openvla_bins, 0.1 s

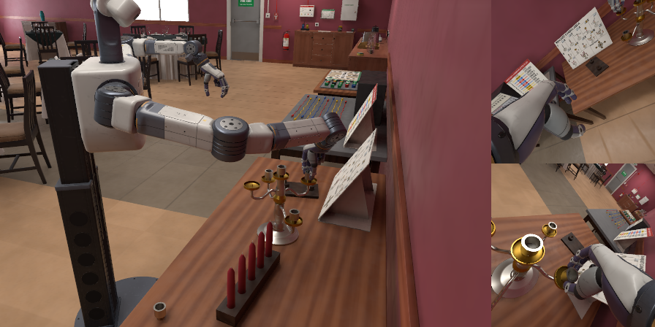R 218 32 1272, -2 91 40, -16 -40 90, 28, tips 15 25 124, 24 68 125, 6 69 126, -10 40 66, -21 39 60. L -139 -319 1714, -2 92 40, -97 -11 21, 55, tips 15 -12 125, 24 -82 125, 6 -82 126, -10 -40 66, -21 -39 59. Base. Camera 769, 2 -92 -40

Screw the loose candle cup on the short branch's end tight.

128 128 129 128 150 138 65 129 131 127 127 127 128 128 127 127 128 128 128 128 128 128 128 128 128 128 128 128 147 128 128 128 128 128 128 128 128 128 128 128 128 128 128 128 128 128 128
